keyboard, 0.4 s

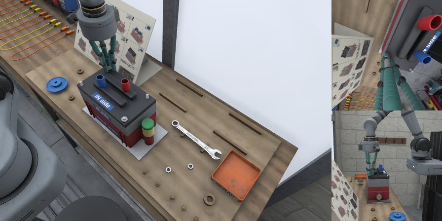R -184 520 561, 0 100 0, 40 0 -92, 16. Base. Camera 1560, 2 81 59, 100 -2 0

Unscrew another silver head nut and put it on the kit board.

> q51 x4
